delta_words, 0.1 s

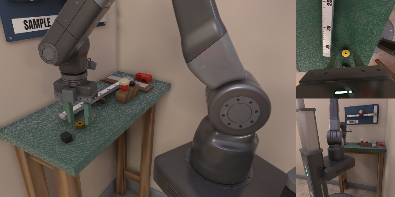R -190 358 554, 0 100 0, 98 0 -21, 45. Base. Camera 1241, 2 45 89, 100 -5 0

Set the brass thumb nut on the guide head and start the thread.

R left 1 down 14 ccw 1
